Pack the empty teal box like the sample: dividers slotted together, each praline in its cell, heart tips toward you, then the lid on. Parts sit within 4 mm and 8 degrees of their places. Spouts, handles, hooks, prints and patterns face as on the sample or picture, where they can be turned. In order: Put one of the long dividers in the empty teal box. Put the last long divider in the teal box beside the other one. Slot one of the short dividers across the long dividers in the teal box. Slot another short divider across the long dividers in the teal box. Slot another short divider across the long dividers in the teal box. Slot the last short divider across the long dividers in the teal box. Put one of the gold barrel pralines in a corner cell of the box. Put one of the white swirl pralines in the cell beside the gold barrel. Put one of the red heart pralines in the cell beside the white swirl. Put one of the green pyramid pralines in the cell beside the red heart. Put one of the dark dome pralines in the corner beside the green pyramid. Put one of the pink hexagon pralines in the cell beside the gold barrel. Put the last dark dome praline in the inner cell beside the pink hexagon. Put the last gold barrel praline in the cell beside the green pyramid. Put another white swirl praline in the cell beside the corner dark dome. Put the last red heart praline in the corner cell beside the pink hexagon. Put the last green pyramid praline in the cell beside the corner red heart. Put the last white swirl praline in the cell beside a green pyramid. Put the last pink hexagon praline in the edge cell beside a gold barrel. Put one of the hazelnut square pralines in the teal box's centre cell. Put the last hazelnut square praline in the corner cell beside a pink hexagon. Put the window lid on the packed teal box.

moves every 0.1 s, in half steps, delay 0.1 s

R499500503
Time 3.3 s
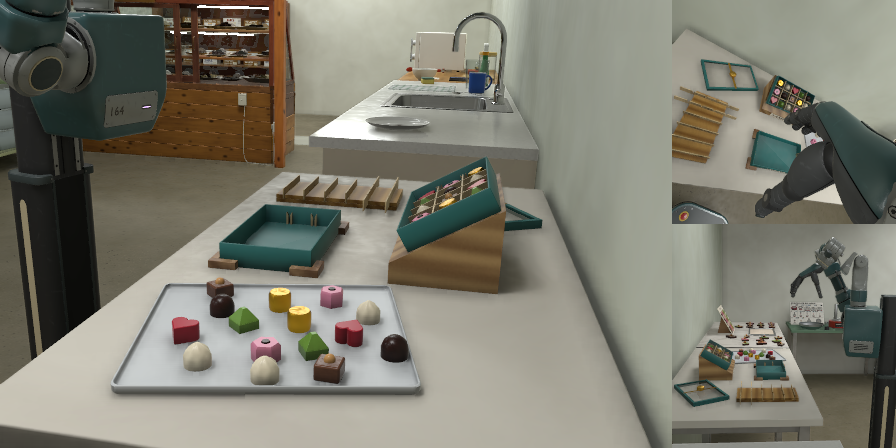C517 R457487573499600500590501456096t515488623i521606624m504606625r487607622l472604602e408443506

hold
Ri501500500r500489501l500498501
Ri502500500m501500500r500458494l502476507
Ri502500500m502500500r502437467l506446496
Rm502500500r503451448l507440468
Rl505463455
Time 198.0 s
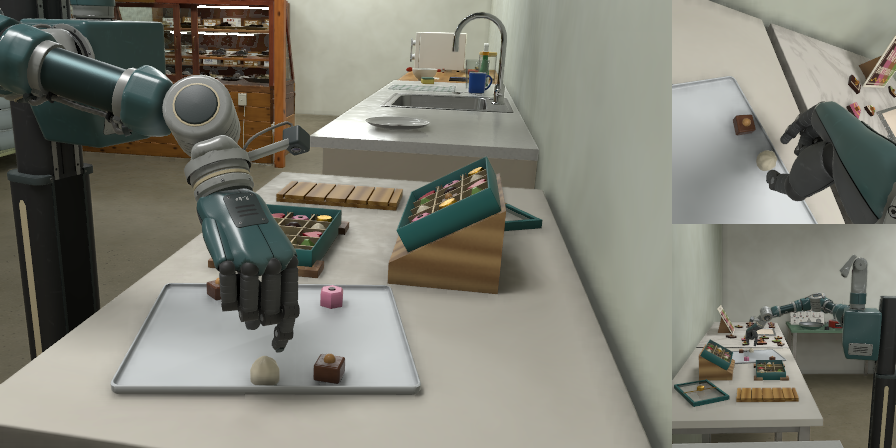C517 R483576404500600501556501417023t515520624i515574625m506544574r490540566l479539560e390507444

hold
hold
hold
R499516503t500503500i499498500
R498532504499500503500t500505500i499496500e508528497
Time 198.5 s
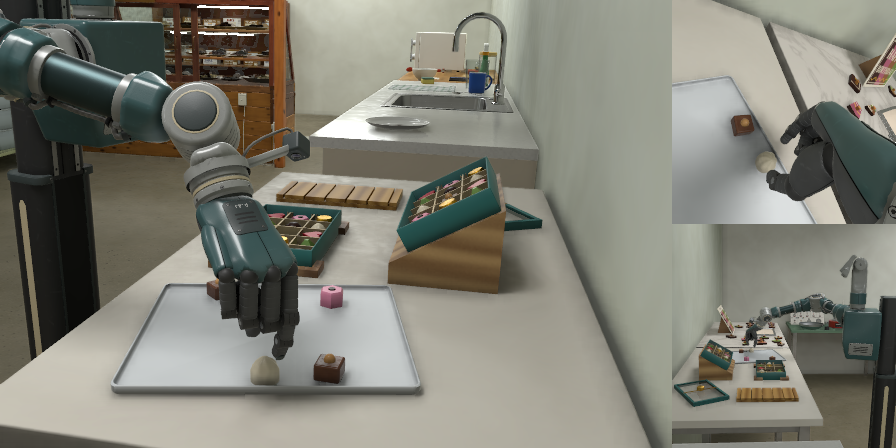C517 R483577403500600500555500417023t515520624i515574625m506544574r490540566l479539560e390507444

R498534504i500496500
R498520501t500504500i500495500
R499508503t500503500i500495500
Rt500503500i500495500
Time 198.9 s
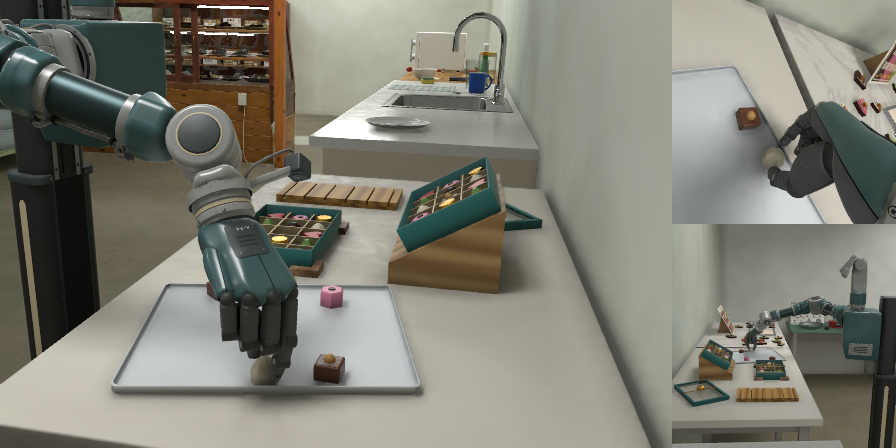C517 R483583403499600500555501417016t515525624i515570625m506544574r490540566l479539560e391511443

Rt500503500i500495500
Rt500503500i500495500
Rt500501500i500499500
Rt500503499i500496499m500500499r500500499l500500499
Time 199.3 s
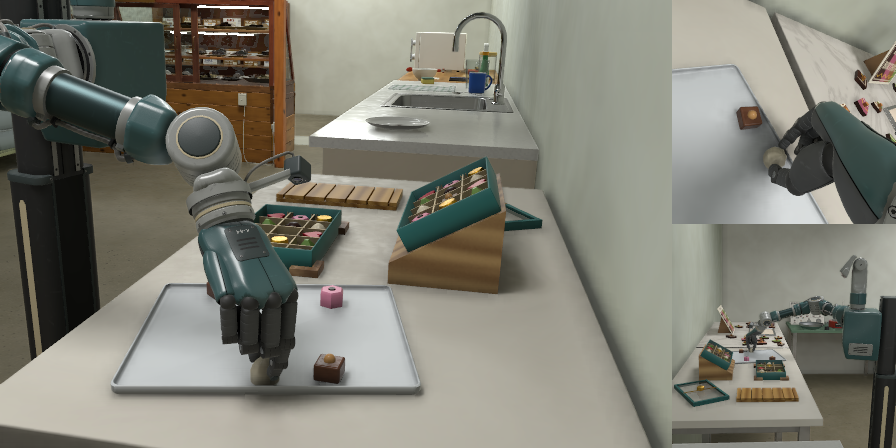C517 R483583403499600500555501417011t515528624i515564626m506544574r490540566l479539560e391511443

Ri501496499m500500497r500500497l500500497
R499496503t500505499i501495499
R499484503m500500497r500500497l500500497
R497470507m500500497l500501498
R493460530r500501498
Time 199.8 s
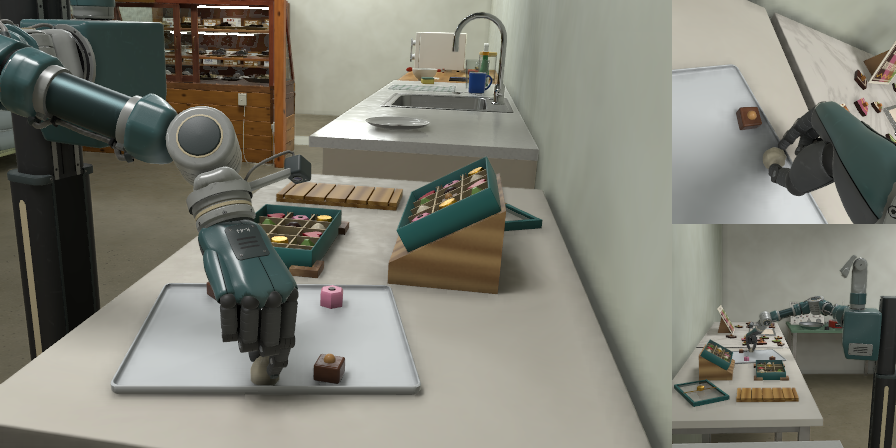C517 R483583403499600500555501417010t515528624i515563625m506544571r490540563l479539557e391511443

R491458560
R491460589
R487470606
R487478616
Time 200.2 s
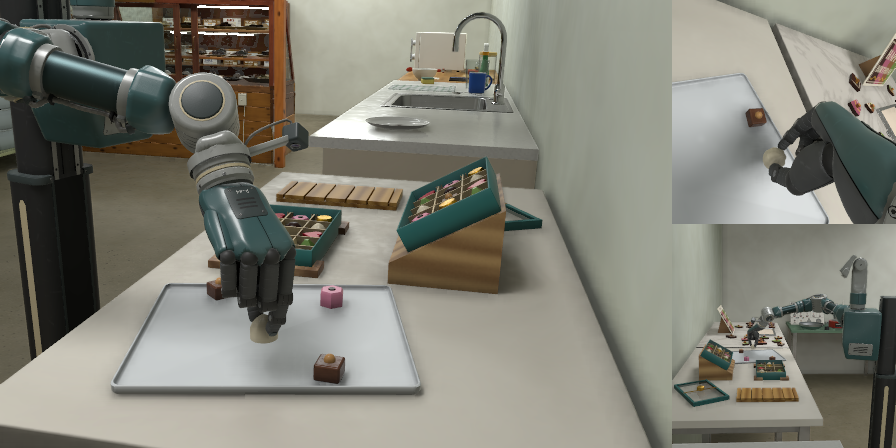C517 R482576411499600500555500417010t515529624i515563626m507544569r490541561l478540555e387508443

R488484617
R488488617e502484503
R488490617e510480505
R486492619
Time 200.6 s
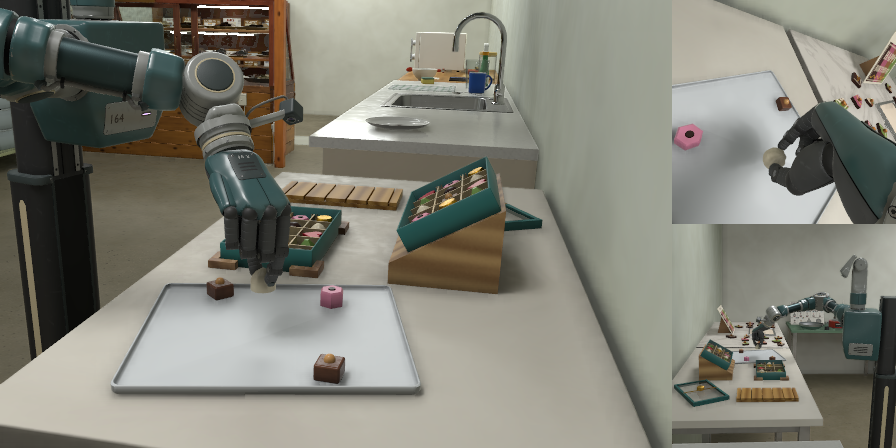C517 R479571436499600500555500417010t515529624i515563626m507544569r490541561l478540555e385505443

R486494619
R485496617
R487496616
R488498617
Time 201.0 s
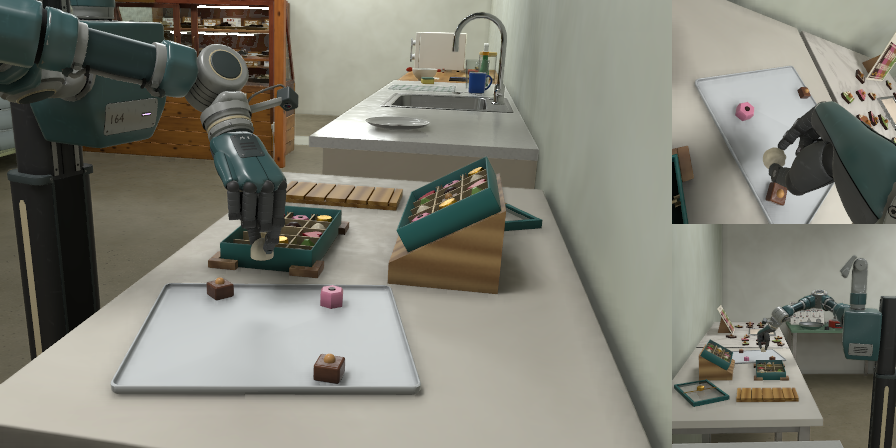C517 R476570457499600499555500416010t515529624i515563626m507544569r490541561l478540555e390502445

R486500619e561480520
R486504619e570480527
R485504617502500499500e574482533
R488508617
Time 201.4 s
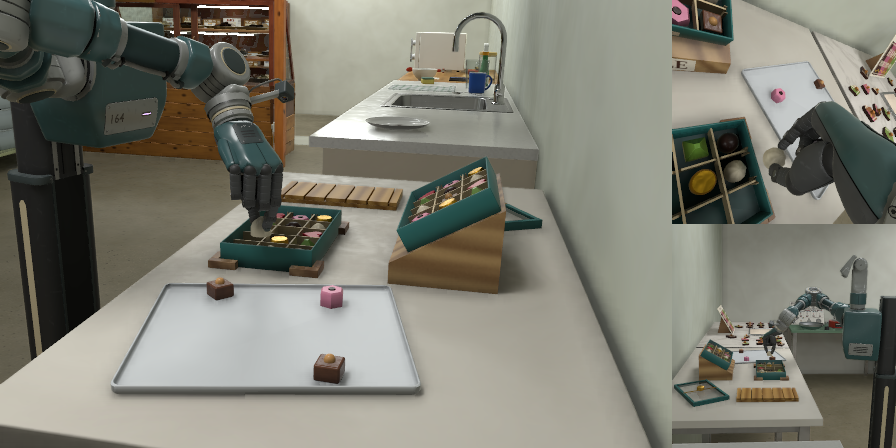C517 R473570484499600499555500417010t515529624i515563626m507544569r490541561l478540555e403498449

R486510614t501504499m500500499e586480552
R488516603e584486556
R490520588
R494526556
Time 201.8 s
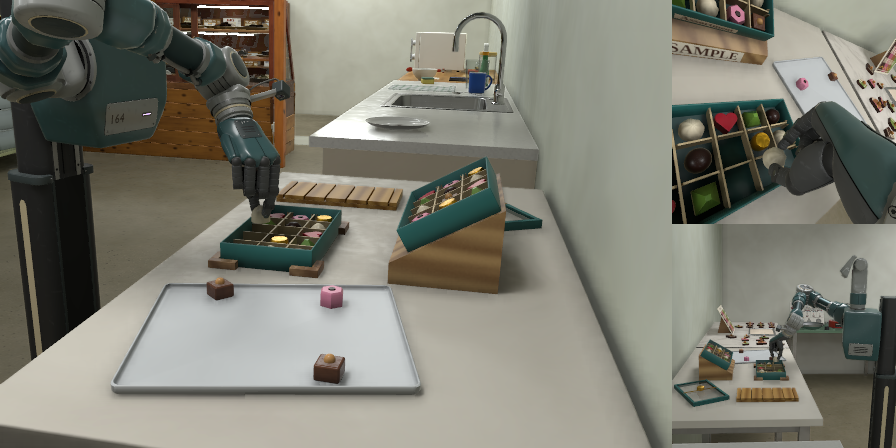C517 R471572507500600500555500417010t515529624i515563626m507544568r490541561l478540555e421494460

R496528527
R497518507
hold
hold
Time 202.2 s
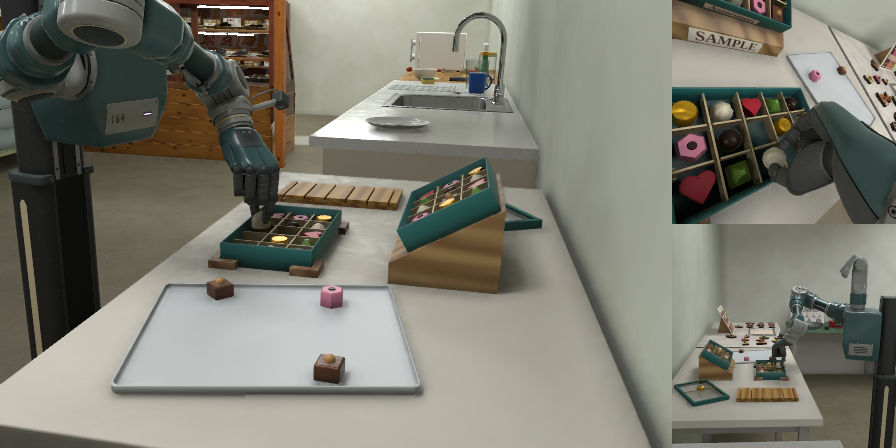C517 R470577514500600500555500417010t516529624i515563626m507544568r490541561l478540555e428497465

hold
hold
R500512500t501503499i500497499
R500526500500498500500t500501500i500499500
R500524500t500499500i500501500
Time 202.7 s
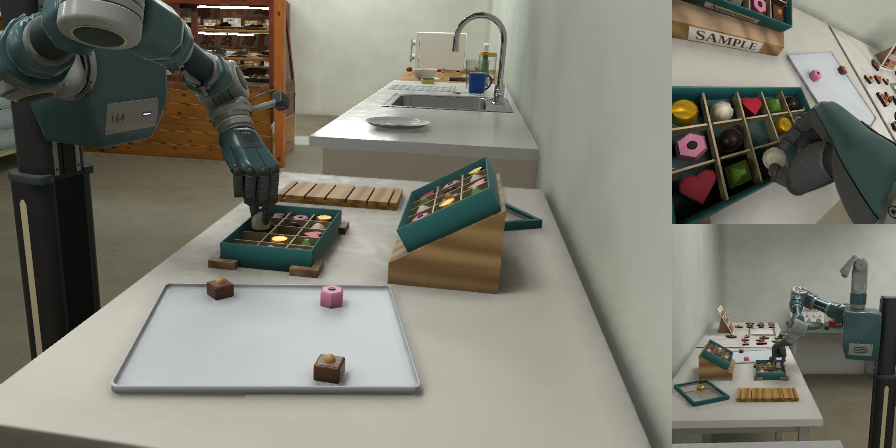C517 R470578514500600500555500417010t516529624i515563625m507544568r490541561l478540555e428498465

Rt500499500i500501500
R499496503t500498500i500502500
R498486504t500497500i500503500
R498476501t500494500i500507500m500500502r500500502l500500501
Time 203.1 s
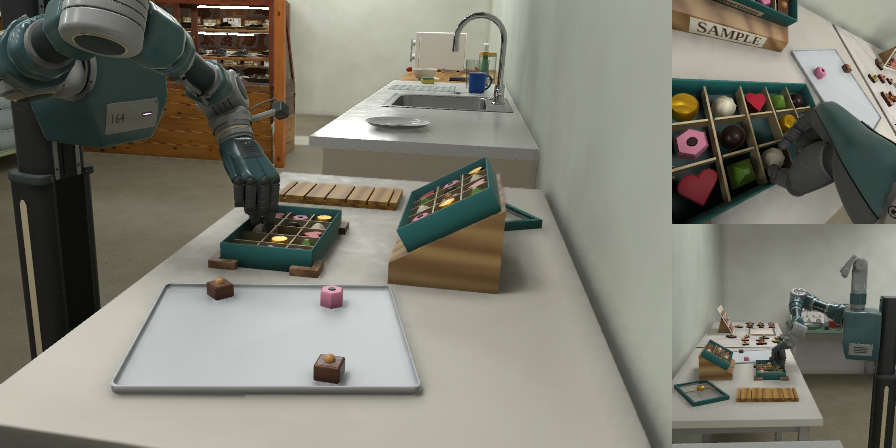C517 R470581514500600500556500417012t516527624i515565626m507544568r490541561l478540555e429499464

R501470494500502500500t500491500i500510500l500499502
R513466472500506500500t500494500m500500502l501499503
R527464447500510500500m500500504r500500502
R539472420500514500500l500500502
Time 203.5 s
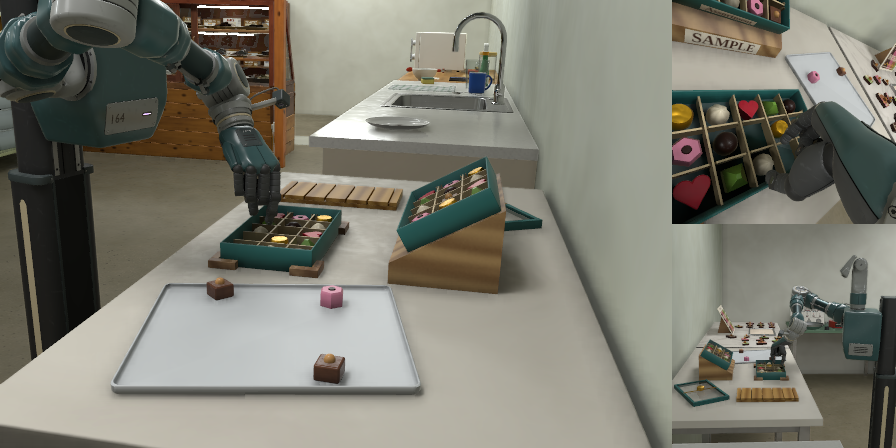C517 R471575511500600500554500416025t516519624i515575626m507544570r490541563l478539557e426496463

R545480404500516500500m500500503r500500502
R548488398498518501500l500500501
R549492399497518499500r500499501e471502481
R549496399499518498500
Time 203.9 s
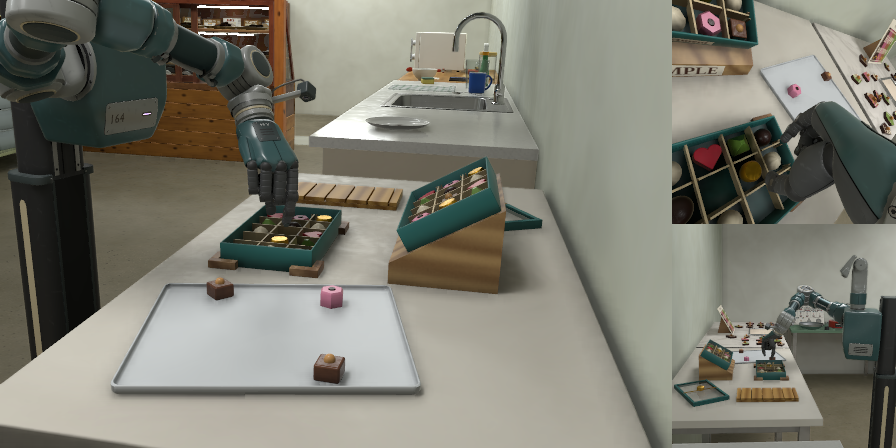C517 R480571492499600501545501411027t515518624i515576626m507544574r490541565l478539559e416496456

R549498399499518498500
R546504399499518498500
R547508400497518499500
R545514407497516499500
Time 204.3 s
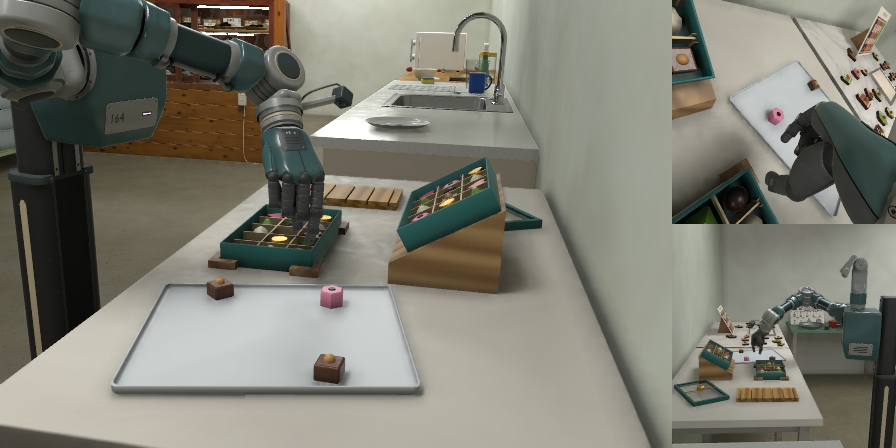C517 R490571471499600501533501406027t515518624i515576626m507544574r491540566l479539560e413498454

R541518419499514498500
R527524442499510498500
R516524466499506498500
R507514486
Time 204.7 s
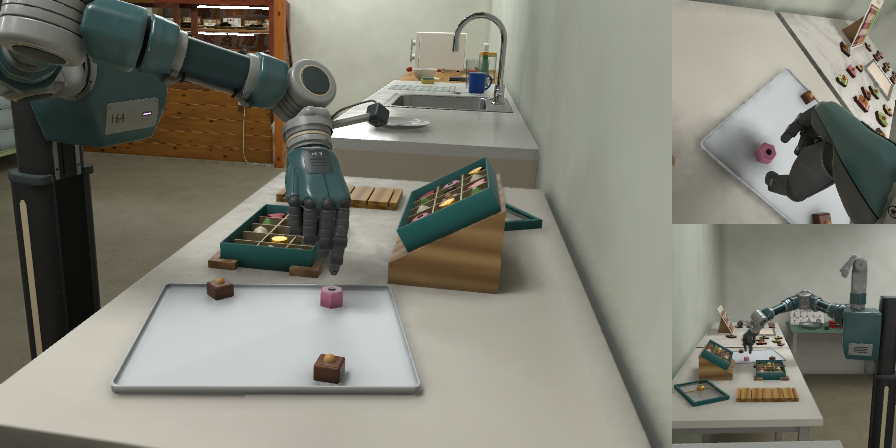C517 R498575454499600501523501403027t515518624i515576626m507544574r491540566l479539560e416502454

hold
hold
hold
hold
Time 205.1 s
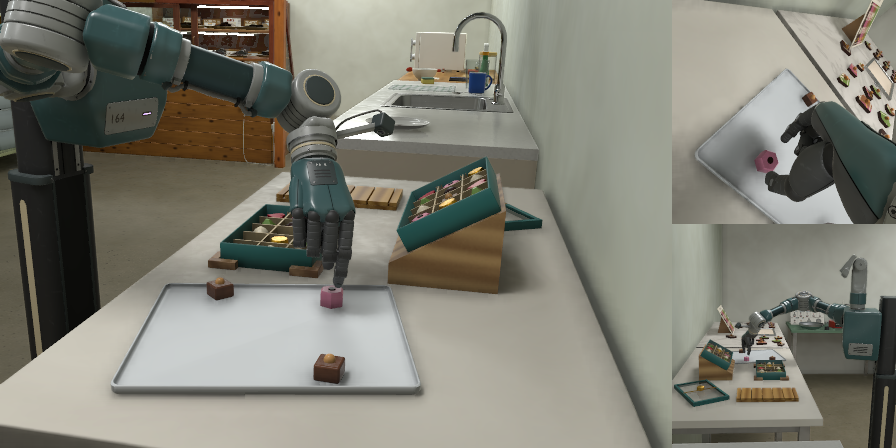C517 R499577451500600500522500403027t515518624i515576626m507544574r491540566l479539560e417504454

hold
R500498504
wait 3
R497516502500502500500t500502500i500497500
R497532502t500504500i500494500
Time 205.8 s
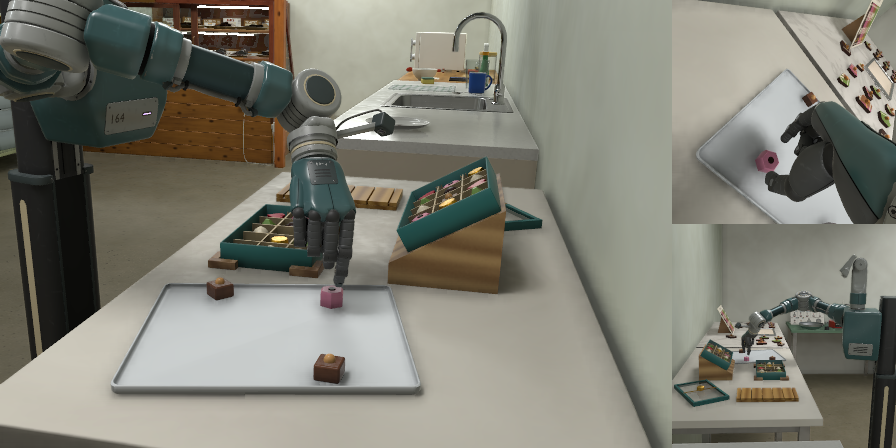C517 R499577452500600500522500403026t515518624i515576626m507544574r491540566l479539560e417504454

R498534501t500504500
R499522503498500501500t499504500i499494500
R499510503t499503500i499494500
Rt500503500i500494500
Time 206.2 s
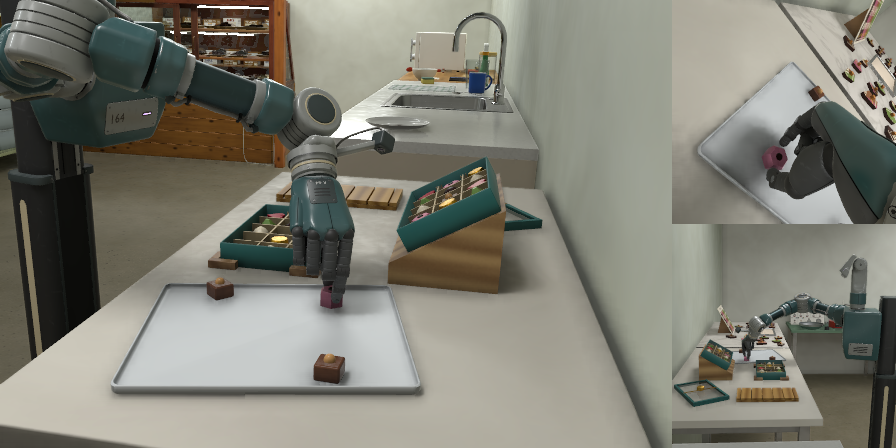C517 R499583452499600500522500402019t515522624i515570626m507544574r491540566l479539560e418507454

R498500501t500504500i501493500
Rt501500500i500497499
Rt500504499i500495498m500500499r500500499l500500499
Rm500500497r500500497l500500497
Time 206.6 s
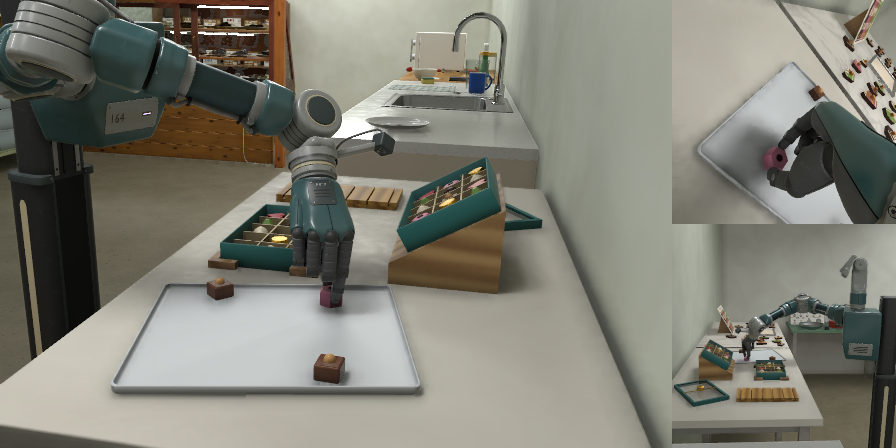C517 R499583452499600500522500402015t515524625i515565626m507544574r491540566l479539560e418507455

Rt500506499i501495499
R499496503m500500497r500500497l501500497
R499484503m500500497r499501498l500501498
R497470507
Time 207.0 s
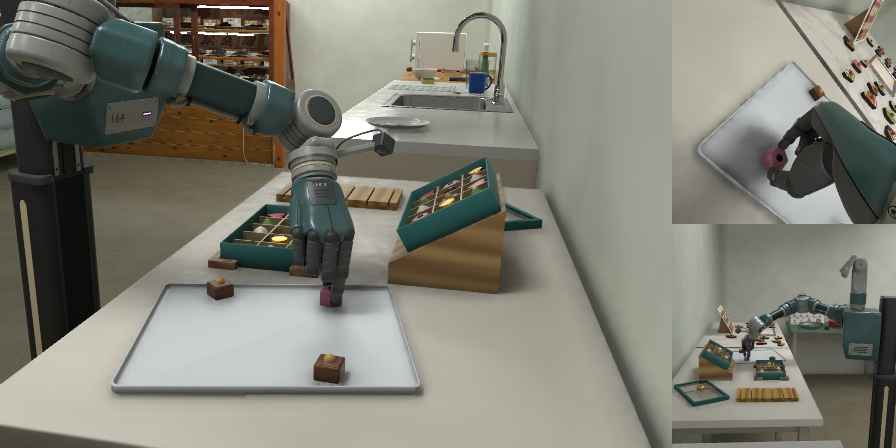C517 R499583452499600500522500402015t515524624i515564625m507544570r491540562l479539556e418507455

R488456522500496500500
R475450542500490500500e479466497
R458454568500486500500
R447464587500482500500
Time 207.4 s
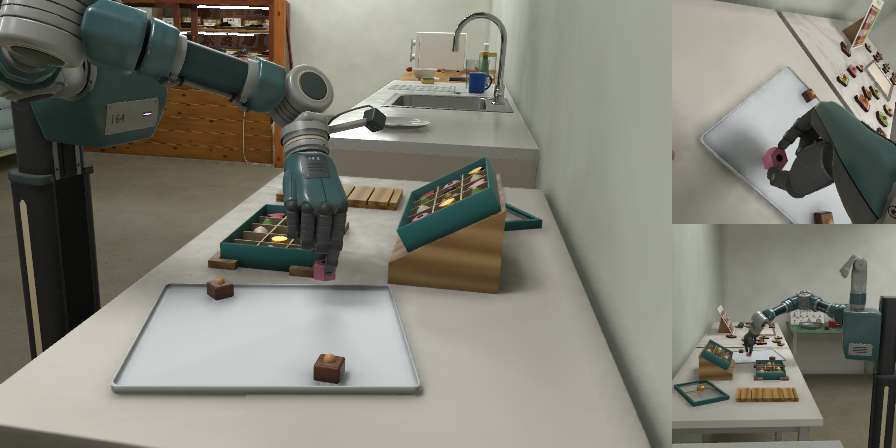C517 R497576455499600500525500403014t515524624i515564625m507544569r490541561l478540555e415502454

R443476596500480500500
R443484599501480502500
R441490600501480502500
R441496600501478502500
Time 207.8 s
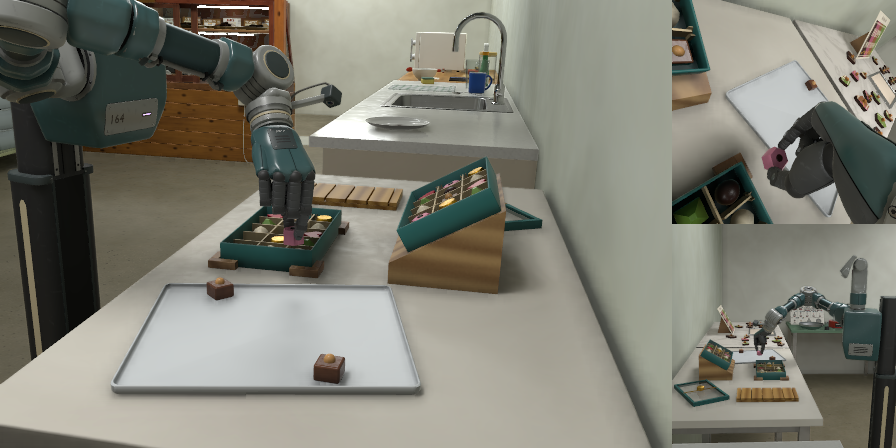C517 R484570476499600500539500408014t515524624i515564625m507544569r490541561l478540555e410497453

R440502598501478502500
R441510597501480502500e518490512
R449518587500482500500
R458526572500486500500
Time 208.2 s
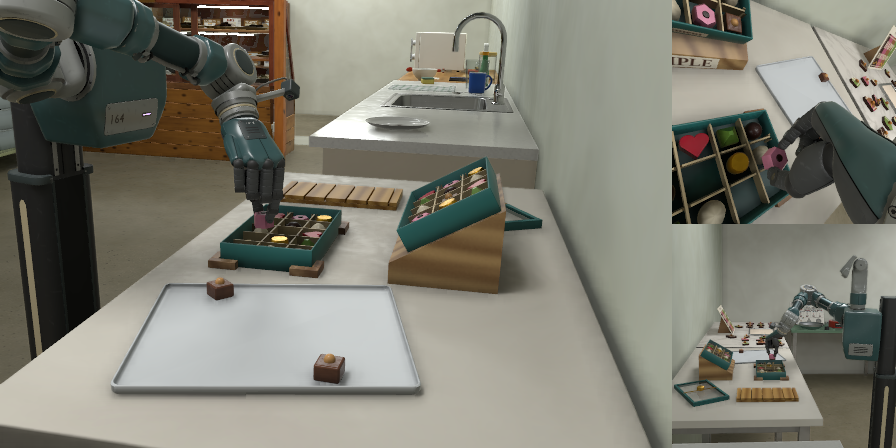C517 R472571495499600500552500415014t515524624i515564625m507544569r490541561l478540555e412495454

R473530543501492502500
R487530520501496502500
R497520507
hold
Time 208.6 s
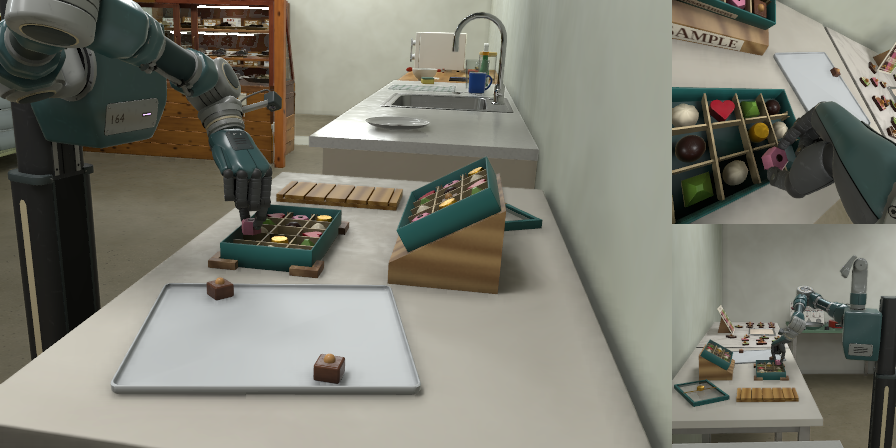C517 R467577503499600499557500418014t515524624i515564625m507544569r490541561l478540555e417497457

hold
hold
R500508500500496500500t500503500i500498500
R501518497502492499500t500501500i500499500
R501516497t500499500i500501500
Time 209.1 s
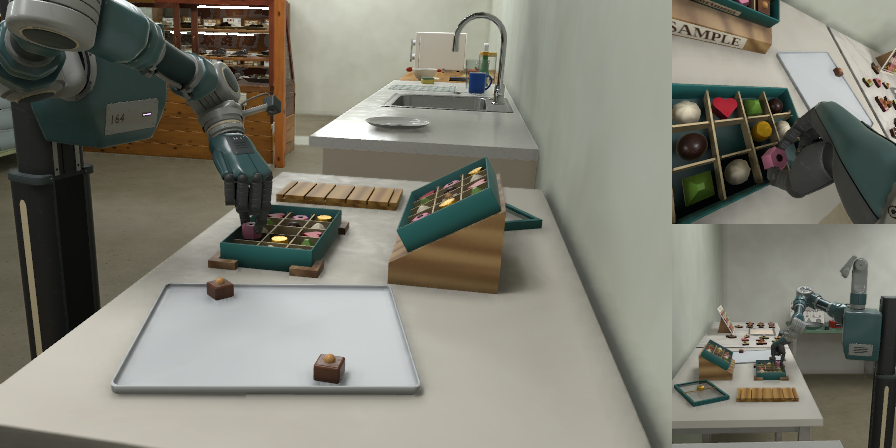C517 R468578503499600500558500419015t515524624i515564626m507544569r490541561l478540555e417498457

Rt500498500i500501500
R499496503t500497500i500502500
R499486506t500496500i500503500
R498470504t500493500i500507500m500500502r500500502l500500501
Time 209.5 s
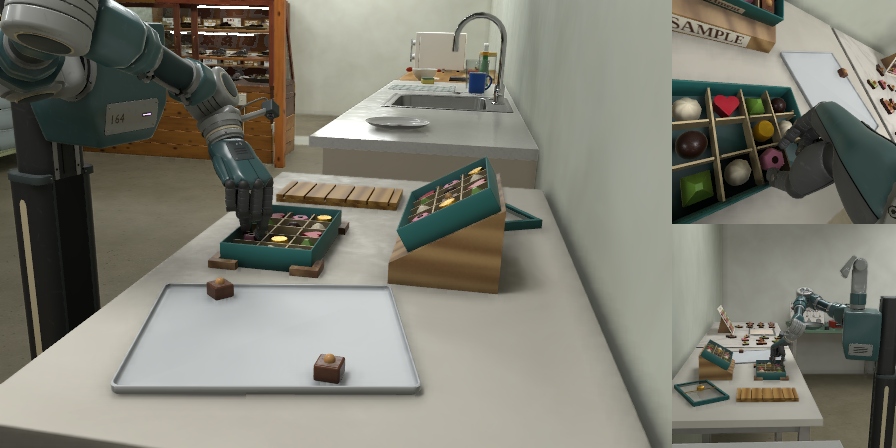C517 R468579502499600500560501420017t516523624i515566626m507544569r490541561l478540555e417499456

R499458503t500495500l501499503
R499452503t500499500r500500502
R499454503t500503500m499500504r500500502l501499503
R499470503r500500502
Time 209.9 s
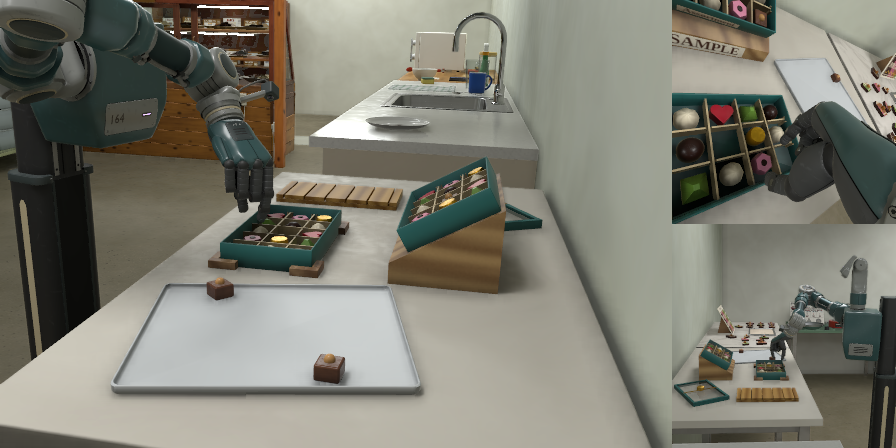C517 R468571502500600501560501420025t515518624i515573626m507544571r490541564l479539558e414495456

R499488503r500500502
Rm500500501
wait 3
Rt499499500i499502500
Rt499492501i499510501
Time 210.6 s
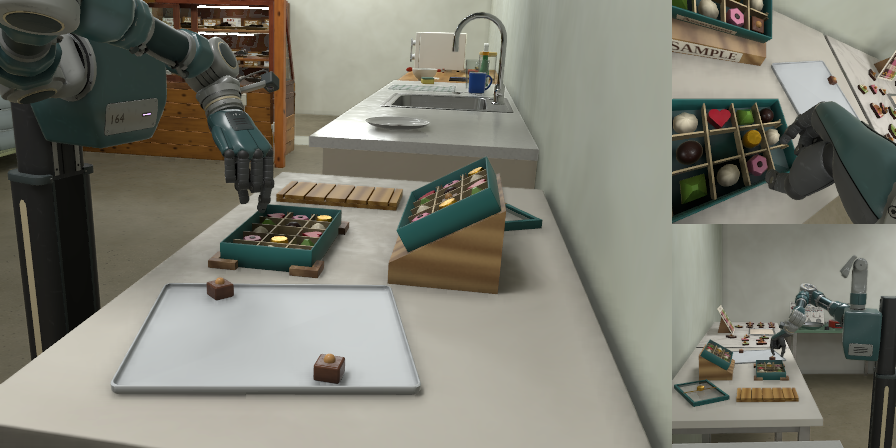C517 R468568502499600501560501420023t516520624i515573626m506543574r490541566l479539559e413493456

Rt499481501i499520500
Rt500474500i500524499
Rt501476498i501522497
hold
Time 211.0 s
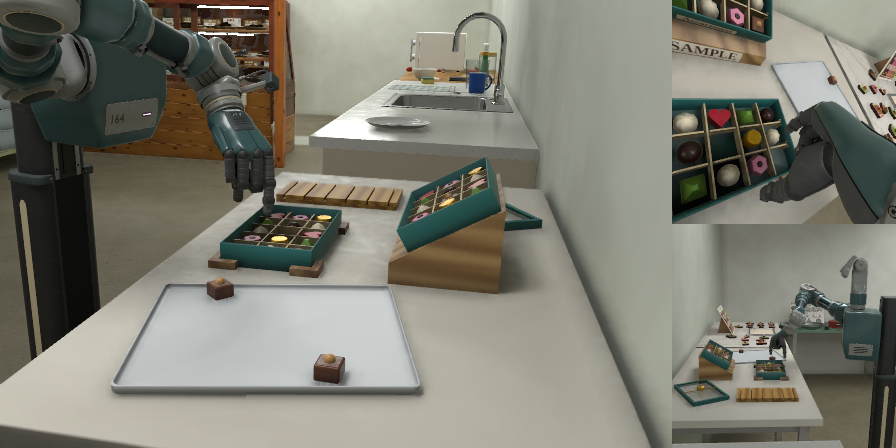C517 R468568502499600501560501420058t515497625i514598626m506544574r490541566l479539559e413493456

hold
hold
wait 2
R502500489499498498500t500508501i500496501
R509500473t500514501i500491501
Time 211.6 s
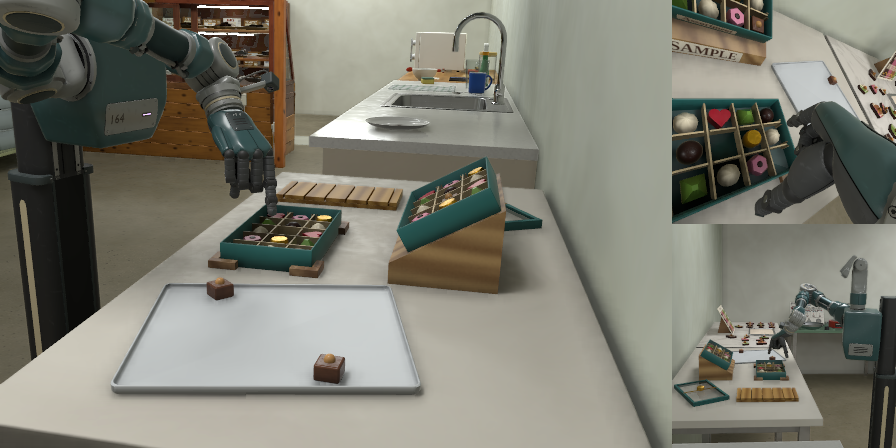C517 R468568502499600501560501420071t515488623i515605624m506544574r490541566l479539559e413493456

R513500451500498500500t500514499i500488501e461504480
R521500434t500512494i500490499
R527502416500496500500t500511487i500490491
R531502404t500511485i500488484
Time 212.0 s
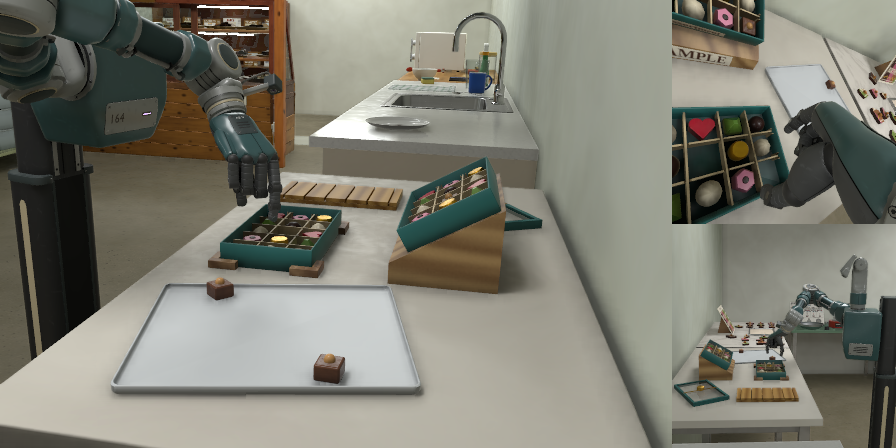C517 R470569495500600500561501421050t516503623i515593626m506544574r490541566l479539559e406494452

R531500397497496499500t501510488i501490484
R533500396497494499500t501512494i501491491
R533500396t501508498i501490497
R533500396500496500500t500504500i500495500
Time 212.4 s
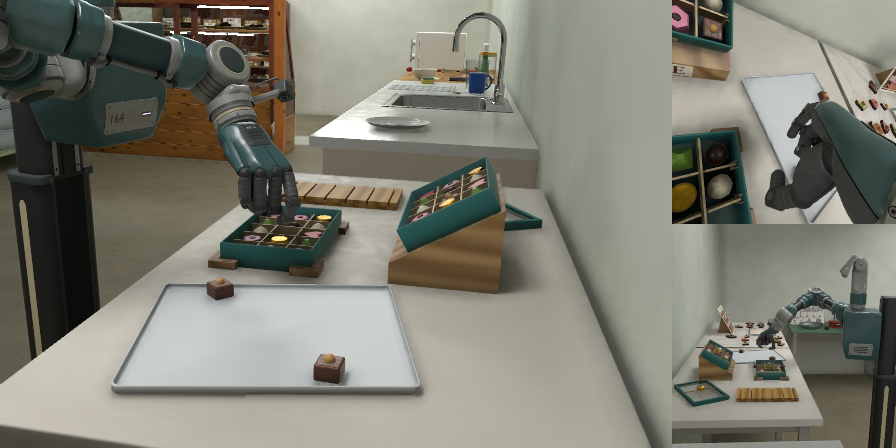C517 R478569472499600500564501423025t517519607i516576608m506544574r490541566l479539559e395499447

R532500398499496498500i501495500e478510492
R532500398499496498500i501496500
R531500397499496498500
R531502397499496498500t501503500i500498500
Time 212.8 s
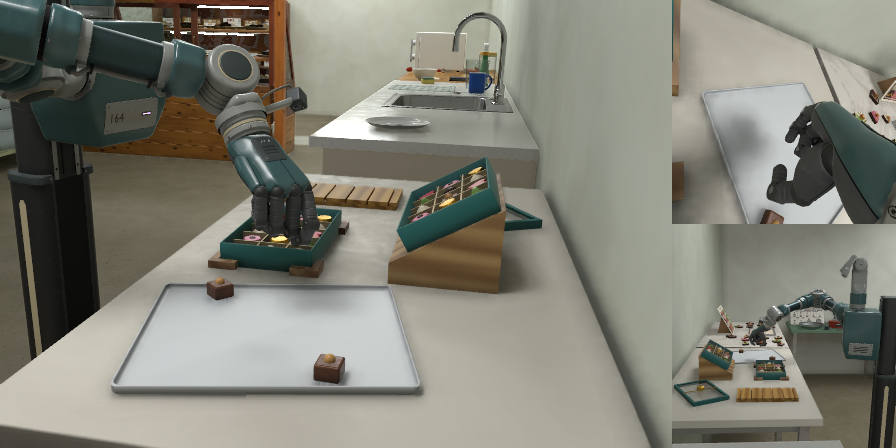C517 R484570450499600500566501425017t517524607i517568608m506544574r490541566l479539559e391501445

R534504397499496498500t500501499i500498499
R535506399499496498500t500502499i500497499m500500497r500500498l500500498
R532510398497496499500t500499500i500499500m500500501r500499500l500500501
R530512399497496499500t500502500i500499500m500500499r500500499l500500499
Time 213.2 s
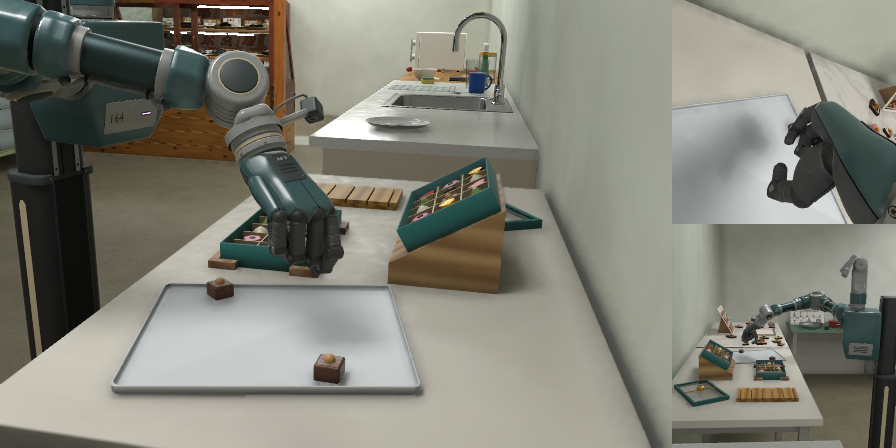C517 R491571428499600501568501427014t517525606i518566607m506544573r490541565l479539559e393504445

R530518409499496498500i500502500m500500502r500500501l500500501
R526524422499496498500m500500501
R517530449
R510530472
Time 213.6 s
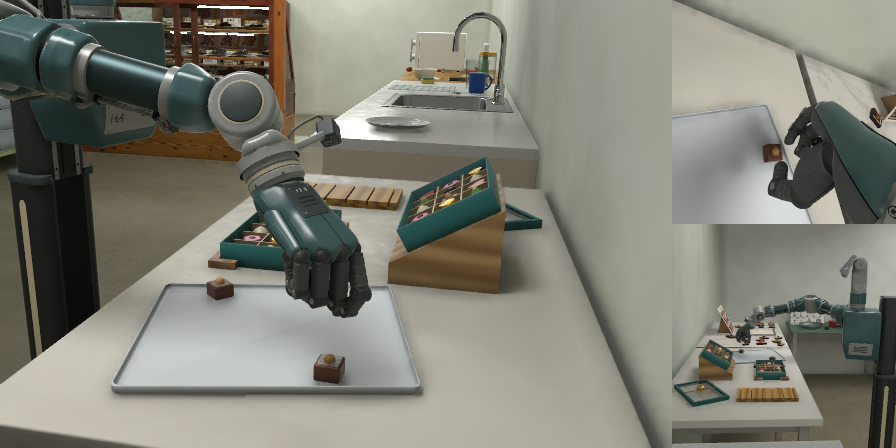C517 R497575408499600501570501429012t517527606i518566607m506543574r490540566l478539559e401510446

R505518492
R501506502
hold
hold
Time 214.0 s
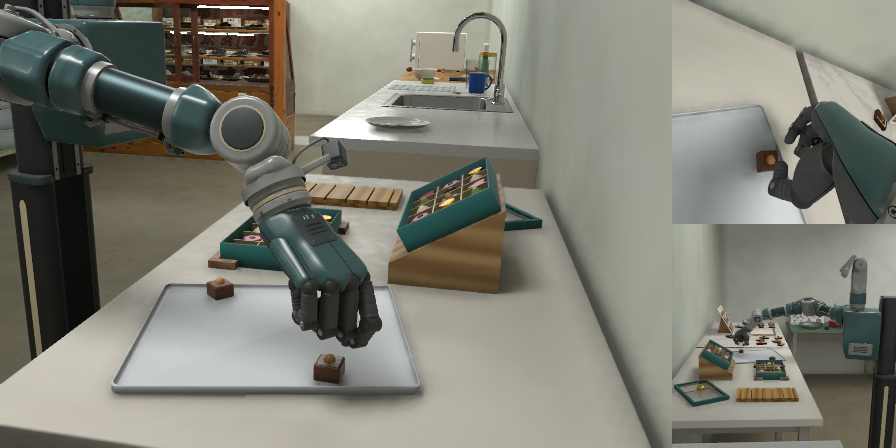C517 R499579404500600500571500429013t517528606i518567607m506543574r490540566l478539560e404513447

R498516504500498500500t501502500i500498500
R498534504500496500500t500505500i500496500
R498536504t500504500i500496500
R500522504t500503500i500496500
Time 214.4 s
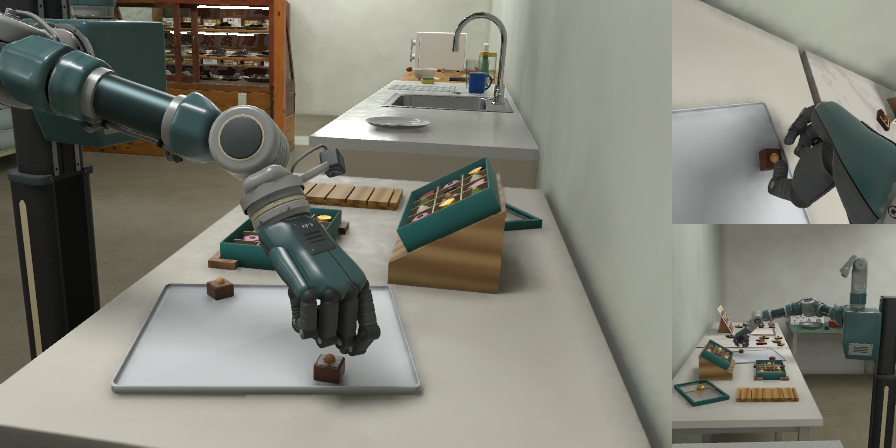C517 R499583404500600500572500430010t517529606i518565607m506543574r490540566l478539560e404514447

R500508504i500496500
R498502504t500501500i500496500
Rt500502500i500495500
R498500504t500503500i500495500
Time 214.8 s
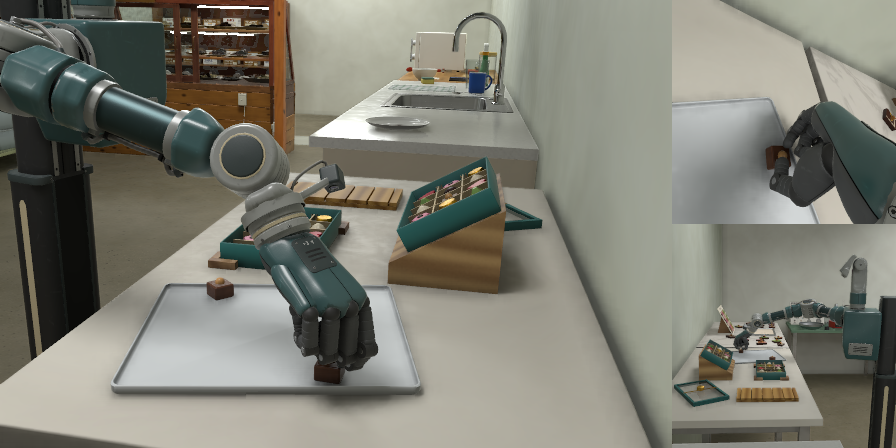C517 R499586404500600500572500431004t517533606i518561607m506543574r490540566l478539560e405516447

Rt500503500i500496500
Rt500501500i500495500
Rt500500499i500499499m500500499
R499498503t501501498i501499498m500500497r500500498l501501498
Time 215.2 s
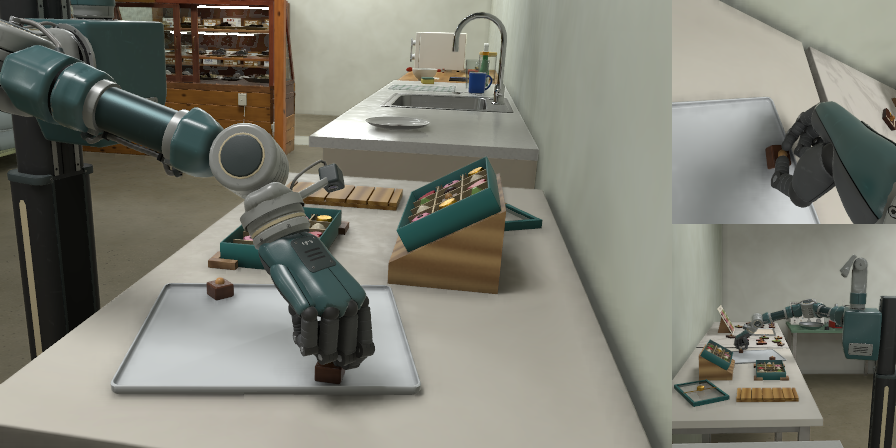C517 R499586404500600500572500430001t517534607i518557608m506543574r490540566l478539560e405516447

R498488504t501503498i501498499r500500497
R497472507m500500497r500500497l501500497
R492458529m500500497r500500497l500500498e491474497
R491454556e481466496
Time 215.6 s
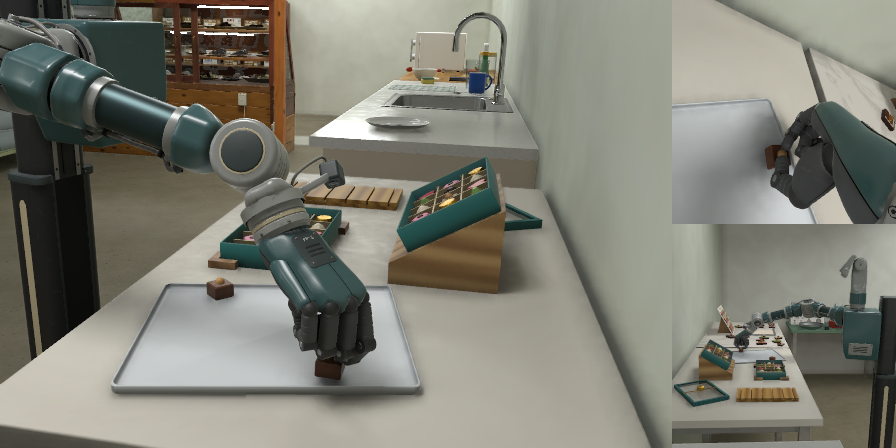C517 R499584404500600500572500431001t518534606i519557608m506543571r490540563l479540557e404515447

R486460585e471464495
R482470602501498502500
R479480611
R480484613
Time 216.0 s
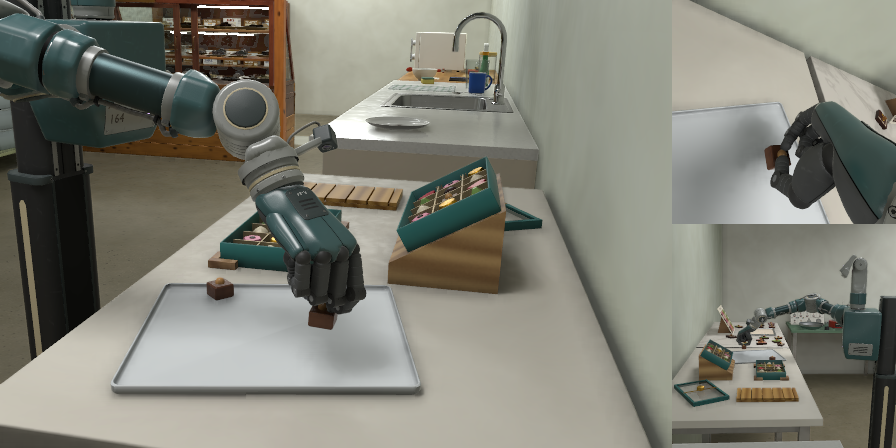C517 R496576419500600500572500431001t518534606i519557608m506543569r490540561l479540556e398507446

R481488615500498500500
R481490615
R480492613e503482505
R480494613501498502500
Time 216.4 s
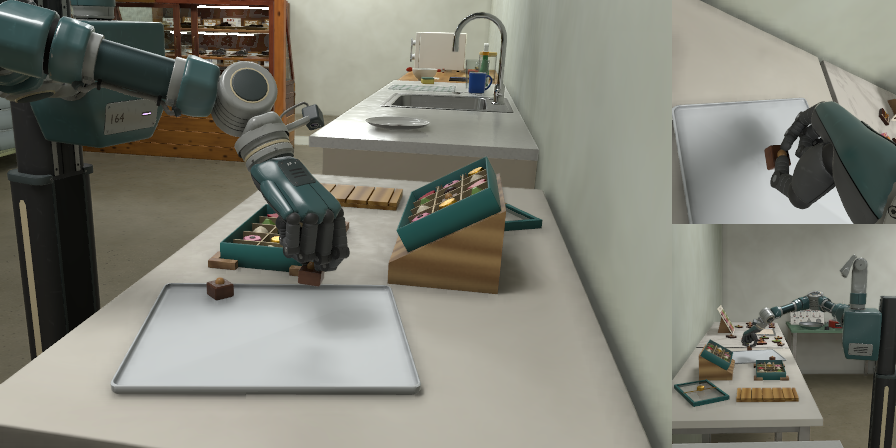C517 R492573442500600500573500432001t518534606i519557608m506543569r490540561l479540556e395504445

R481494615t500502499i500497498m500500499r500501499l500500499
R481496615
R481498615500498500500
R481500615
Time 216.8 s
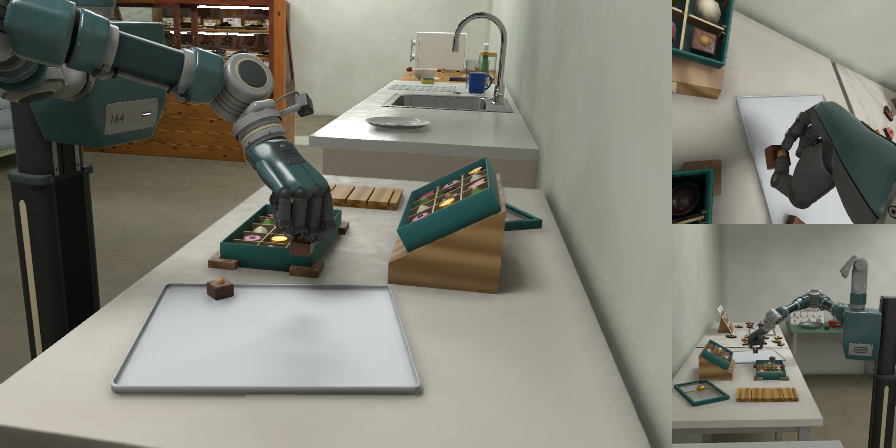C517 R489572462499600500573500432001t518534606i519557608m506543569r490541561l478540555e398500447

R480502613500498500500e546486520
R478504614501498502500e555486526
R480508613501498502500e560486530
R482512612
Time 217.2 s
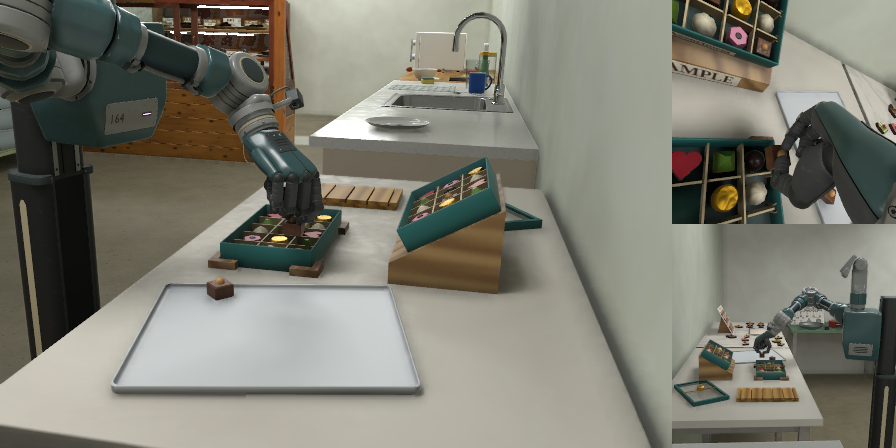C517 R485573485500600499574500433001t518534606i519557608m506543568r490541561l478540555e408498452

R483516599500498500500
R485522584
R489526553
R495526525
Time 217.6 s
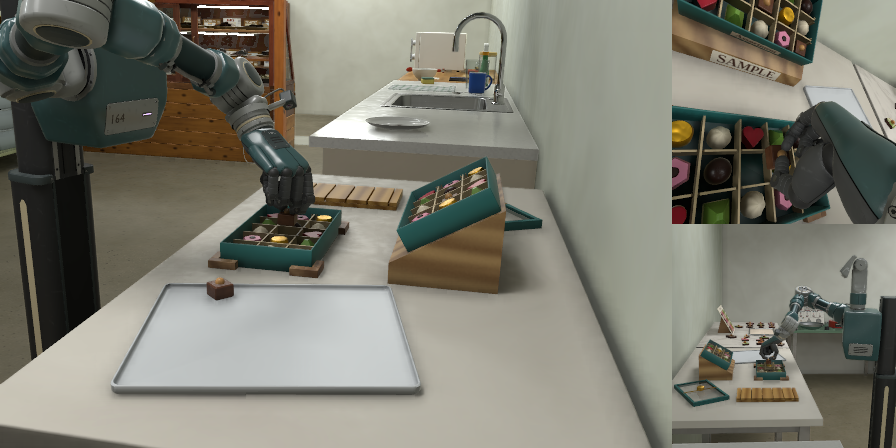C517 R481576506500600499575500434001t518534606i519557608m506543568r490541561l478540555e422497459

R497518507
hold
R499500503
hold
